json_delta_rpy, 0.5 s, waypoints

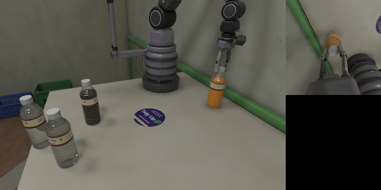R 279 137 923, 0 0 -100, 0 -100 0, 29. Camera 796 -336 1142, -85 25 -47, 29 96 -2

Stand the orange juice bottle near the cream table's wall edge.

{"arm": {"position": {"x": 0.0, "y": 0.0, "z": -2.0}, "rotation": {"roll": 0.0, "pitch": -0.1, "yaw": 0.0}, "grip": 0.67}}
